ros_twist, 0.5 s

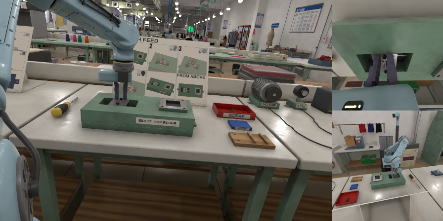R 619 -25 76, 0 0 -100, 20 -98 0, 15. Base. Camera -56 -173 298, 93 -1 -36, 3 -100 8

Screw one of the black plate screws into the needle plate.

twist: {linear: {x: 0.010, y: 0.010, z: 0.000}, angular: {x: -0.01, y: 0.00, z: 2.25}}
gripper: {position: 0.015}
cmd_vel: {linear: {x: 0.000, y: 0.000}, angular: {z: 0.000}}
